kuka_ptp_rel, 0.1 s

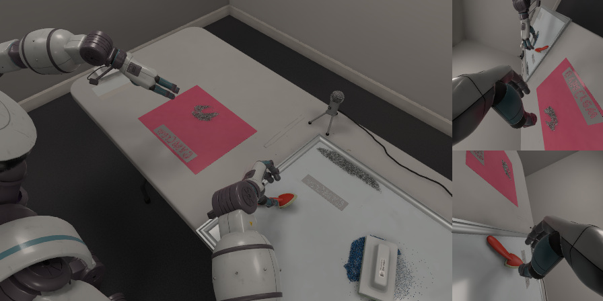R joints 75 66 -41 132 36 -61 5, 708 -273 107, 52 -31 -80, 67 73 15, 56, tips 21 20 153, 30 96 155, 6 96 154. L joints 103 75 -59 128 83 -45 -34, 680 227 198, 58 -1 -81, -20 97 -15, 56, tips 21 -20 153, 30 -96 154, 6 -96 154. Torso joints 274. Camera 250 -605 967, 41 48 -77, 75 -67 -2

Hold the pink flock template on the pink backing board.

R: PTP_REL {A1 -0.21, A2 0.00, A3 0.01, A4 0.03, A5 -0.19, A6 0.06, A7 0.07}
R: GRIP(55.9)
L: PTP_REL {A1 -1.49, A2 1.01, A3 -1.11, A4 0.17, A5 1.05, A6 -0.15, A7 -5.73}
L: GRIP(56.0)
